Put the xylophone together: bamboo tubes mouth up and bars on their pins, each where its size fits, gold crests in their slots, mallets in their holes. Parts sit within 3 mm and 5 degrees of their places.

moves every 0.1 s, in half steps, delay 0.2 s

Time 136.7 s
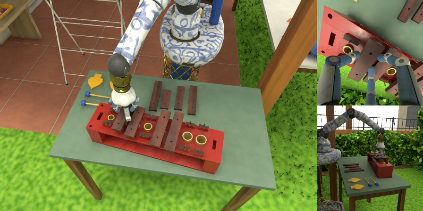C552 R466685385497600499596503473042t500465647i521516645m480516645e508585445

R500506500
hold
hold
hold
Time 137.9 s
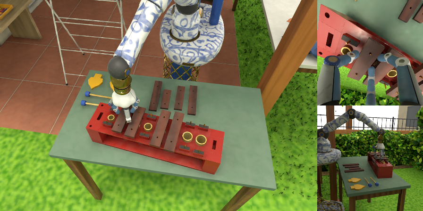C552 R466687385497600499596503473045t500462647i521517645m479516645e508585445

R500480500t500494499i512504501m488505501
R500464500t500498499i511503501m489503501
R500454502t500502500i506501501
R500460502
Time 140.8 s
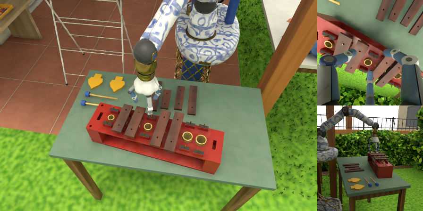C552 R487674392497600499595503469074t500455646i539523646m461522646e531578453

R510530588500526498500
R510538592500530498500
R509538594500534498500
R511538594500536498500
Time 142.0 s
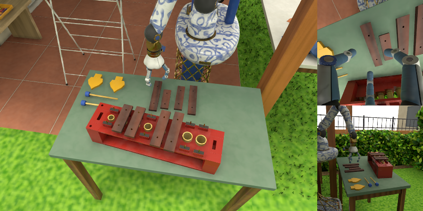C552 R494700450499600499549500413075t500455646i540523646m461522646e528566469

R503562527500518500500e445536489
R501546513500510500500e457530491
R501530504500504500500e473520494
R502514500e488510498
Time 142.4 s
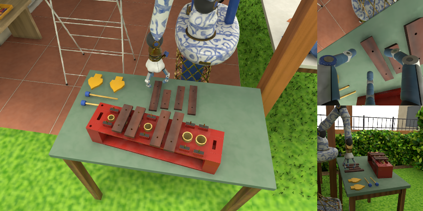C552 R494714457500600500537500407075t500454646i540523646m461522646e517574466

Re496502499
hold
hold
hold
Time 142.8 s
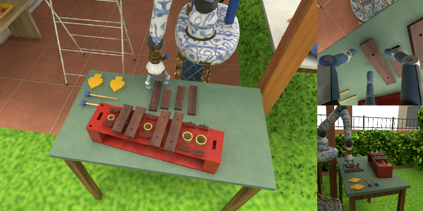C552 R495716457499600499536500407075t500454646i540523646m461522646e515575466

R500506500t500505500i496498500m504498500
R500514500
R498522500t500505500i496498500
R498528502t500502500m502499500
R500526500t500505499i493496499m507496499
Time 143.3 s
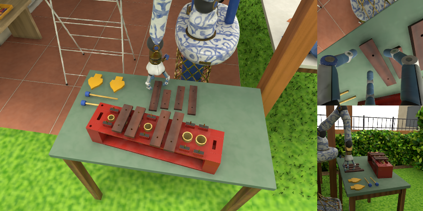C552 R494718457499600500537500407068t500459646i537521646m464521646e513577465

R500518500t500501500i499499500m501499500
Rt500505499i494497499m505497499
Rt500498501i502501501m498501501
hold
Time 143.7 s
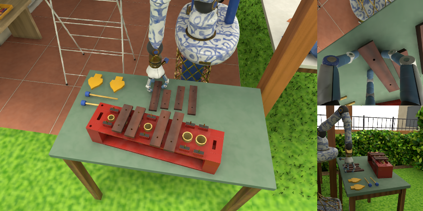C552 R494723457499600500537500407060t500462646i533519646m468519646e509581465

hold
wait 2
R502502502
hold
hold
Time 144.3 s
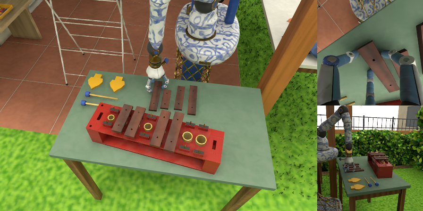C552 R494723457499600499537500407062t500460647i534520647m466520647e509581465

R500502500502500500500i502500500
hold
Rt500503500i498498500m502499500
Rt500505500i496497500m504497500
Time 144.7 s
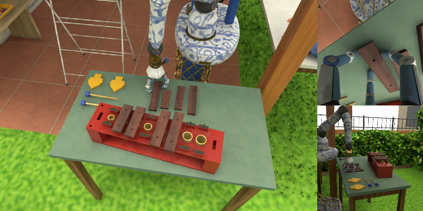C552 R494723457499600500536500407063t500460647i534520647m466520646e509581464

Rt500506500
Rt500506500i496497500m504497500
Rt500506500i499500500m504498500
Rm504498500
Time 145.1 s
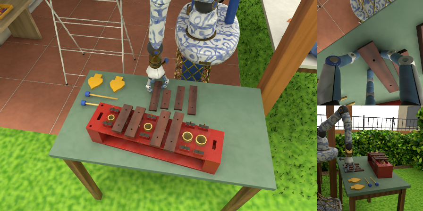C552 R494723457499600500536500407055t500466647i532518647m469518646e509581464

Rt500501499i500499500m504498500
R502502500t500504499i494496499m504498499
Rt500508497i489493497m508496497
Rt500511497i485491496m511494496
Ri486490496m510496497
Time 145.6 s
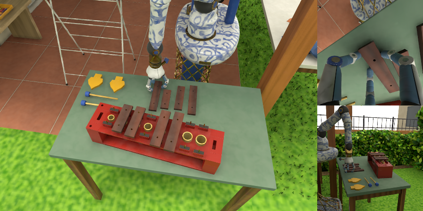C552 R494723457499600500536500407051t500468647i531519647m472515646e509581464

Rt500508498m509499498
Rm508502499
Rm508502498
Ri487489496m509503498
R500500500
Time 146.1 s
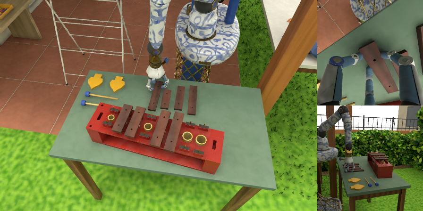C552 R494723457499600500536500407044t500473646i531519646m476511645e509581464

R500490500
R500474498
R503450496
R504428493i484491495m507496497
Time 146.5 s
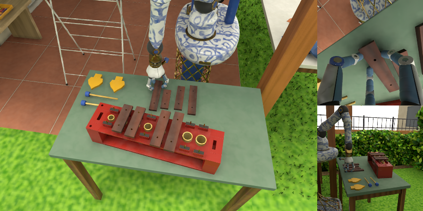C552 R494720457499600500536500407044t500473646i533519647m477513645e512578465

R510410480500502500500
R519402467500504500500
R526406454i486490496m506501499
R530416443502502500500t500505498i491490497m502501500
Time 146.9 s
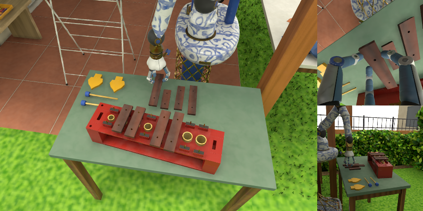C552 R497702453499600499535500406039t500474646i529519646m480509643e530566469

R539428430502504500500t500506499i497491499
R545438421500504500500t500504499i500492500m497502502
R546448416500504498500t500503499i500494499m495503502
R549454412t500502499i499496499m495503502
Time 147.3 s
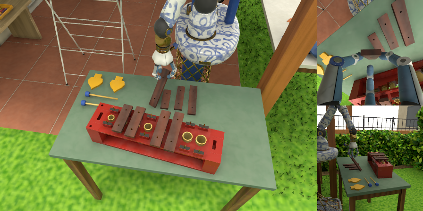C552 R505685438499600500533500405037t500473646i528517647m482510643e545560473

R551462411500502500500i499498499m496502501
R552466409498504500500t500499500i497499499
R552468409t500496501i498501500m496502501
R552470409500504498500t500496501
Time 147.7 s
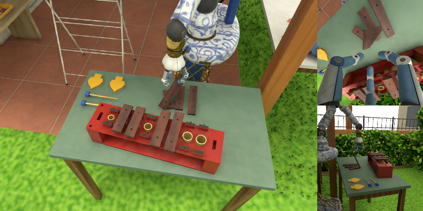C552 R517676418499600500530500405039t500475645i527514646m477513645e553561470

R552470409500504500500i499500501
R551470411498504500500e530526465
R551472411
R552480409498502500500
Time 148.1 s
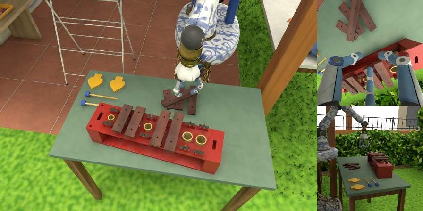C552 R528669398499600500527500404043t500471646i526515647m475515646e559566462

R552504409498502500500
R548528416498504500500
R533552439
R517566467
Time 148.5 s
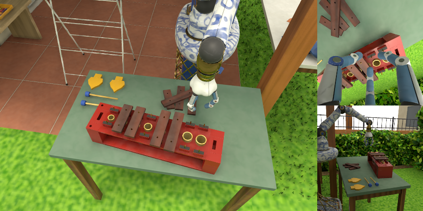C552 R540669379499600500525501403043t500471646i525515647m474515646e563577450

R507554487
R501536496
R500516500
R500504502
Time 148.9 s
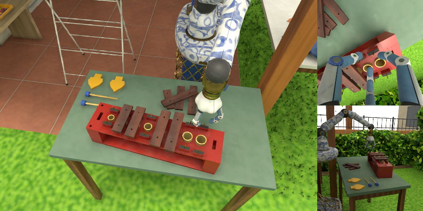C552 R542681374499600500525500403043t500471646i525515647m474515646e564583445

hold
hold
hold
hold
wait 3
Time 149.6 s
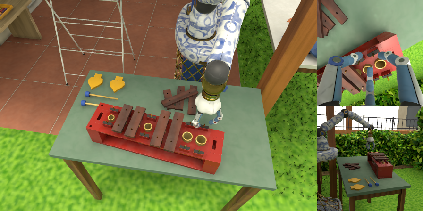C552 R542681374499600499525499403043t500471646i525515647m474515646e564583445

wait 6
R498488502t500494501i505503500m495503501
R496478507t500488501i510506500m490506501
R492472529500498500500t500485500i513508500m487508500
R487476552500496500500i510506500
R482496576500494500500
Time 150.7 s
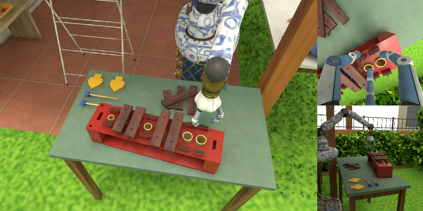C552 R541677377499600499525499403062t500460647i533520647m466519647e563580448

R477518591502492498500e495458544
R476532597502490498500t500499500e494464540
R476536597502490500500
R475538599502490500500
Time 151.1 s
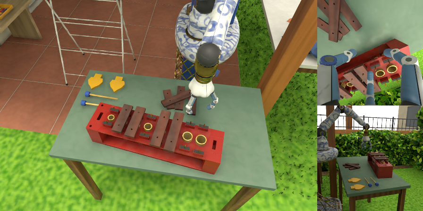C552 R537680395500600499531499405074t500455647i539523647m461523646e562570457

R476540597502490500500
R476544595502490500500
R477550589502490500500
R479560579500490500500
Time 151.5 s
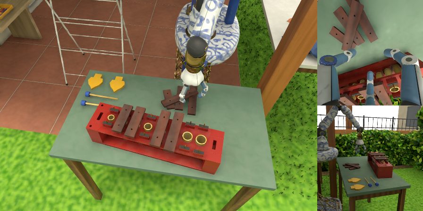C552 R531689417500600499538499408075t500454647i539523647m461523646e557565464

R484572568500492500500
R488574547502494500500
R494570527502496500500
R499552514500498500500
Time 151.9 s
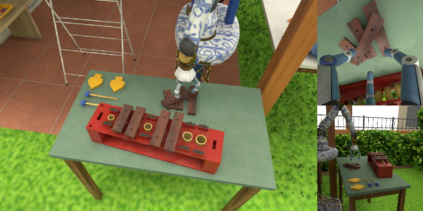C552 R527705431500600499544499410075t500454647i539523647m461523646e548568459

R499532506
R500514502
hold
hold
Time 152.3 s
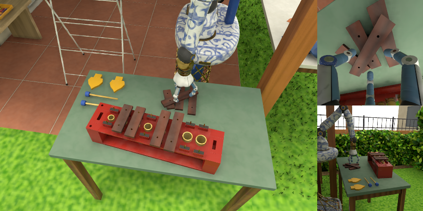C552 R527713433500600499545500411075t500454647i539523647m461523646e543573454

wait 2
R500506500t500505500i496497500m504497500
R500514500
R498522500t500505500i496497500
R498528500i496498499m503498500
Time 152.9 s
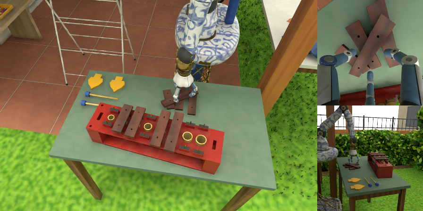C552 R527714434500600499545500411071t500457647i538522647m462522646e542574453

R500526500t500506499i492495498m508496499
R500518500t500501500i499500500m501500500
R500508500
Ri504502501
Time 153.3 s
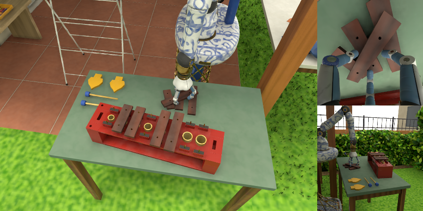C552 R527720433500600499545500411058t500462646i531518646m468519646e539578450

Rt500498500i502501500
Rm498501501
Rt500502500i497499500m501499501
Rt500506500i496498500m503498501
Rt500507500m504498500
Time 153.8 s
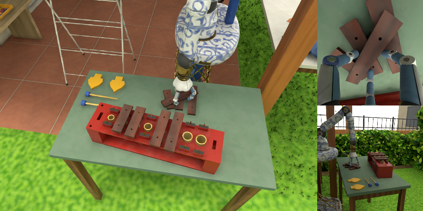C552 R527720433500600499545499411062t500461646i534519646m467519646e538578450

Rt500499500i496497500m504497500
Rt500498500i500499500m504497500
Rm504497500
Rm504497500
Ri499500500m502499500
Rt500505499i494497499m505497499
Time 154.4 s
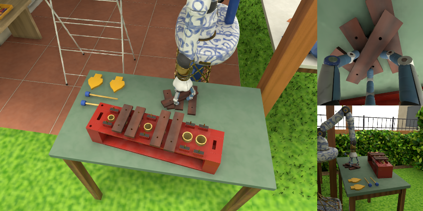C552 R527720433499600499545499411056t500462647i531518647m470517647e538578450

Rt500509498i489494497m510494497
Rt500511497i487492495m513492495
Ri491493496
Rt500513497i494492498m507492498
Rt500512497i498492499m502492499
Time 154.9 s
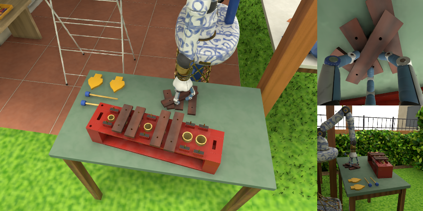C552 R527720433500600499545499411044t500464646i522516645m478516645e538578450

Ri494493498m505493498
R500498500
R500490500
R500476500500498500500
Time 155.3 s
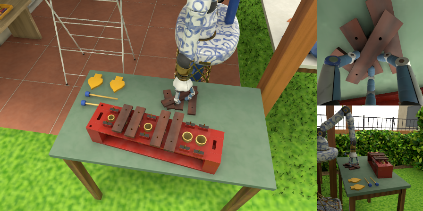C552 R527720433500600499545500411042t500464646i521516645m480516645e539578450

R500454498500494500500
R502436492500492500500
R504420482500488500500e552452545
R506412469500482500500e555456548
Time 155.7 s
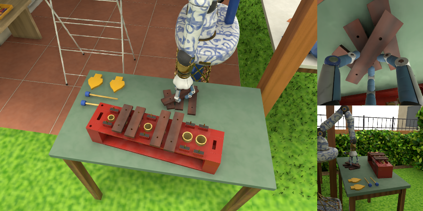C552 R527713433500600499548499412041t500464646i520516645m480515645e544572456

R510412453500478500500
R510418441502478500500
R513428429502476500500
R515438419500474500500i497493498
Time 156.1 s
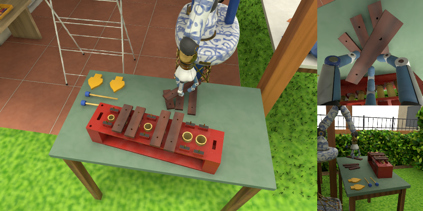C552 R529694425500600499559499420041t500464646i520516645m480515645e553563466

R516448411500474500500
R519454408500474500500
R519460406500474500500
R517464406498474500500
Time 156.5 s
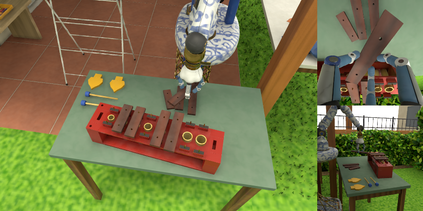C552 R532680407500600500574500432041t500464646i520515645m480515645e555565463

R517466406498474500500
R519466406498474500500
R520470404498476500500
R518478404498478500500
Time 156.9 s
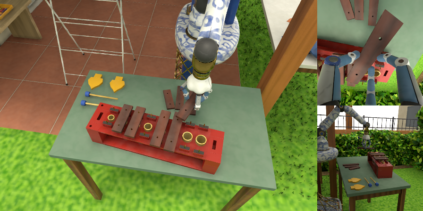C552 R536672386500600500586500449041t500464646i520515645m480515645e555572454

R517500406498478500500e500572439
R516524411498480500500i497492497m505492497e501584437
R513546435498484500500
R507556465498488500500
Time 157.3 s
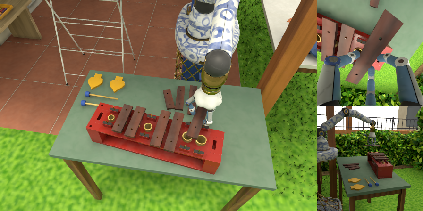C552 R541670365500600500593500464041t500464646i520515645m480515645e555588440

R503546484496492499500
R499530494
R498514500
hold
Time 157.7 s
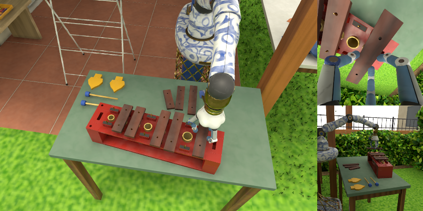C552 R542680358500600500596500472041t500464646i520515644m480515644e554597436

hold
hold
hold
R504498501499500504500
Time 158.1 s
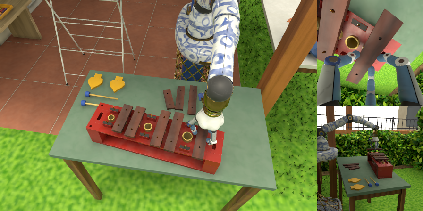C552 R542681358500600499596500472041t500464646i520515644m480515644e554596436

R506500501501500506500
R506504501
R502508498500500502500t500512497i497492498m503492497
R500512500
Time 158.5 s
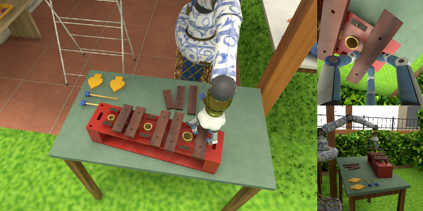C552 R543681358497600499596502472041t500464646i520515644m480515644e556597436

R500514500
R500516500
R500516500
R500514502
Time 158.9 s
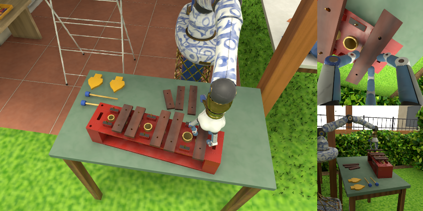C552 R543685358497600499596503472041t500464647i520515644m480515644e556598435

R500512502
R500506500
hold
hold
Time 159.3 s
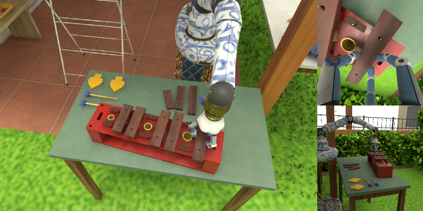C552 R543687358497600499596503472041t500464647i520515644m480515644e556599435

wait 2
R500500500t500506498i499496499m501496499
R500502500t500499500i499500500m501500500
R500500502i501500500m499500500
Rt500499500i502501500m498501500
R500496500t500499500i503501500m497501500
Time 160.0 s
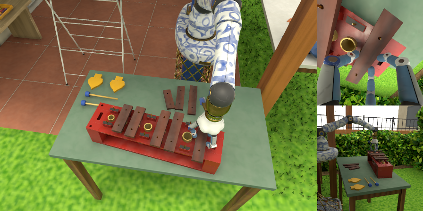C552 R543688358497600499596503472043t500462647i520515644m480515644e556599435

R500494500t500498500i503501500m497501500
R500486500t500493499i511505501m489505501
R500476502t500494500i512505502m488505502
R499456506t500497500i511504502m489504502
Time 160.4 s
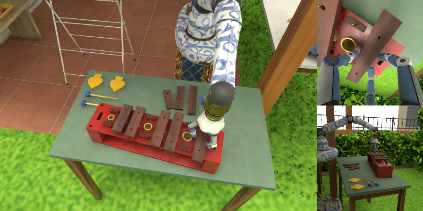C552 R543686358497600499596503472051t500459647i525517645m476517644e556598435

R496440518500498500500t500502500m493502501
R492442547
R489456575500496498500i502500500
R485482593502494498500
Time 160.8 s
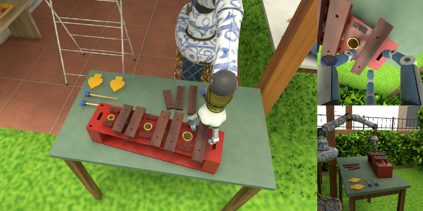C552 R542675363497600499596503473067t500457647i535521646m465521646e556588441

R484508599
R486524599502496500500
R486530599502494500500e500456547
R484532599502494498500e499464543
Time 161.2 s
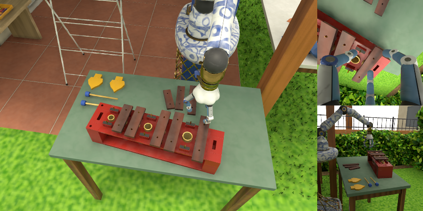C552 R539675384498600498597502476068t500457646i536521646m464521646e555573454

R484532597502496498500
R484532597502496498500
R484532597502496500500
R484534595502496500500
